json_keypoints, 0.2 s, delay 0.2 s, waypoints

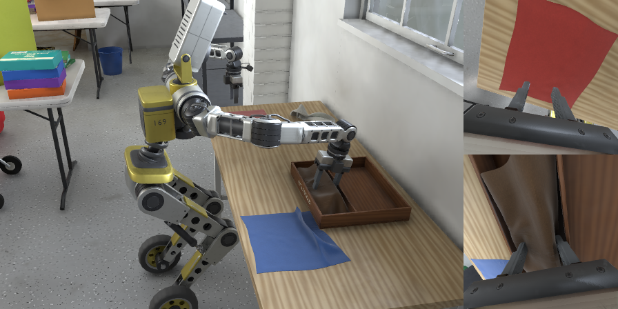R 422 -439 46, -23 3 -97, 96 -13 -23, 56. L 327 284 112, 0 0 -100, 0 -100 0, 44. Base. Camera -268 -1612 866, 26 85 -47, 96 -30 0
{"right": {"points": [449.3, -442.7, 162.8, 385.1, -433.8, 54.8, 458.7, -443.9, 37.2]}, "left": {"points": [327.1, 283.4, 231.5, 326.9, 251.7, 111.4, 326.9, 315.9, 111.6]}, "base": [0.0, 0.0, 0.000]}

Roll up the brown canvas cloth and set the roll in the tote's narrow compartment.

{"right": {"points": [456.4, -443.9, 167.4, 398.2, -436.1, 56.0, 472.6, -446.3, 42.5]}, "left": {"points": [326.5, 283.4, 231.5, 327.0, 251.7, 111.4, 326.9, 315.9, 111.6]}, "base": [0.0, 0.0, 0.001]}
